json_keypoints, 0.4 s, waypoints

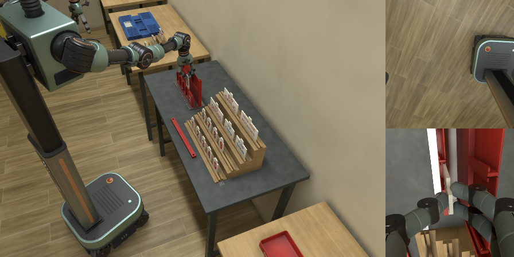R 685 -135 1001, 10 -4 -99, 91 -40 11, 0, tips 0 -8 145, 12 8 146, -12 8 146. L 418 478 1180, 0 0 -100, 0 -100 0, 126, tips 0 75 145, 12 -74 147, -12 -74 147. Base. Camera -277 -1146 1983, 50 50 -71, 71 -71 0
{"right": {"points": [673.0, -130.1, 1120.2, 676.2, -131.4, 999.9, 694.4, -139.5, 1002.1], "thumb": [0.0, -8.4, 145.2], "index": [11.5, 8.3, 146.4], "middle": [-11.5, 8.3, 146.4]}, "left": {"points": [417.9, 478.1, 1299.6, 417.6, 404.9, 1179.8, 417.6, 551.0, 1179.5], "thumb": [0.0, 75.1, 145.4], "index": [11.5, -74.1, 146.5], "middle": [-11.5, -74.1, 146.5]}, "base": [0.0, 0.0, 0.000]}

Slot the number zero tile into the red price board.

{"right": {"points": [669.3, -132.9, 1103.0, 673.8, -133.1, 982.7, 692.0, -141.2, 985.0], "thumb": [0.0, -0.3, 141.5], "index": [11.5, 1.6, 143.6], "middle": [-11.5, 1.6, 143.6]}, "left": {"points": [418.4, 478.0, 1299.5, 418.0, 404.9, 1179.5, 418.0, 551.0, 1179.4]}, "base": [0.0, -0.1, 0.000]}
